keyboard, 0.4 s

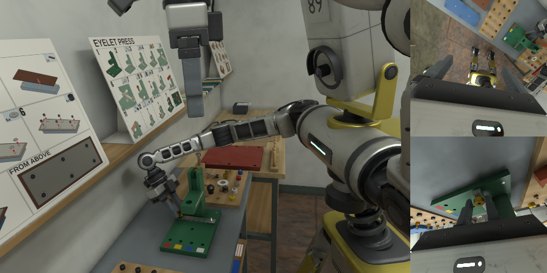R -139 558 757, 44 87 -23, 46 0 89, 28. L -21 81 382, 0 100 0, -4 0 100, 110. Base. Camera 1429, -3 35 94, 100 8 0

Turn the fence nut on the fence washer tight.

R> d5 f4 s6 q2
